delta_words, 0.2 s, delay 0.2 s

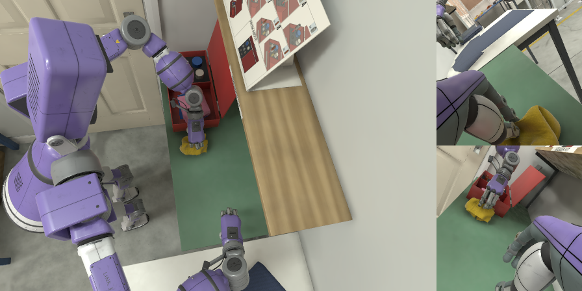R 122 951 75, 1 98 21, 4 -21 98, 29, tips 15 25 125, 21 69 126, 4 69 125, -13 70 121. L 5 1051 404, 2 99 -11, -14 11 98, 0, tips 16 -40 125, 22 -53 126, 1 -51 125, -13 -47 122. Base. Camera 1113, 10 93 36, 99 -11 0

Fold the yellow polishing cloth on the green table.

R right 0 open 1t500500500i500501500m500501500 L right 3 up 29 near 7 ccw 1t505459476i497527487m504513493r500499500 B500500500
